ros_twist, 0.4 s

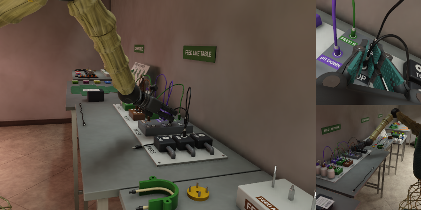R 862 -395 91, 88 -1 -48, -1 -100 0, 12. Camera 215 -1279 378, 54 82 -22, 84 -54 4

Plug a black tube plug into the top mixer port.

twist: {linear: {x: -0.007, y: -0.001, z: -0.003}, angular: {x: 0.00, y: 0.00, z: 0.00}}
gripper: {position: 0.010}
